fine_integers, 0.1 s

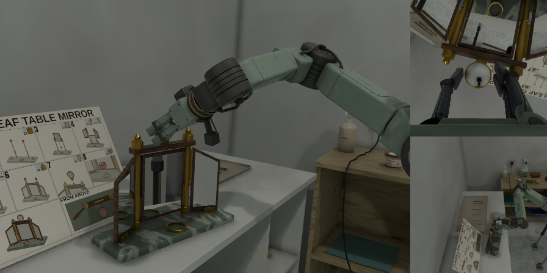R 763 167 247, 79 -32 -52, 22 94 -25, 63. Base. Camera 198 896 428, 53 -83 -21, -84 -55 5
76318,16740,24679,1011,21372,-4008,6348,0,0,0

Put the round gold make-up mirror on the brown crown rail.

76319,16709,24726,1025,21374,-3991,6797,20,-1,-2
